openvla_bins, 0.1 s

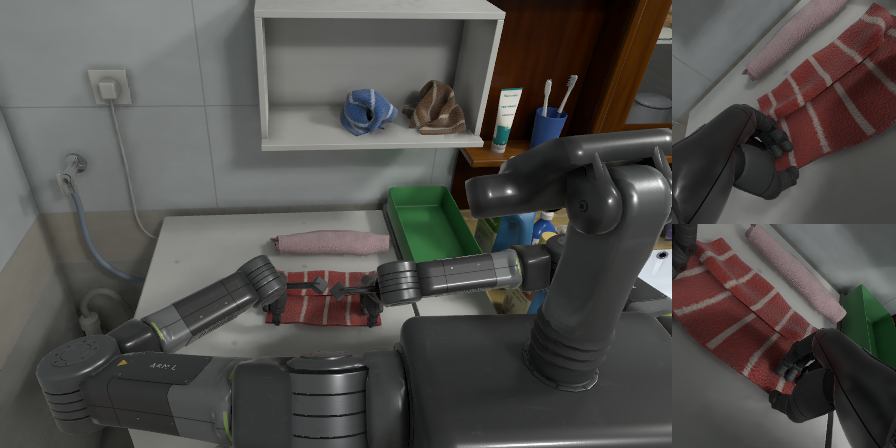R 70 194 1063, -4 79 61, -15 -61 78, 19, tips 15 30 124, 21 64 125, 4 64 125, -13 64 122, -27 66 109. L -122 189 1059, -3 79 61, 2 61 -79, 18, tips 15 -30 124, 21 -63 125, 4 -63 125, -13 -64 122, -27 -66 109. Base. Camera 786, 3 -82 -58

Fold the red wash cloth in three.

128 128 128 128 128 128 49 128 129 128 128 127 128 128 127 128 128 127 128 128 127 128 128 128 128 128 128 128 50 128 128 128 127 129 128 128 128 128 128 130 128 128 130 128 128 128 128
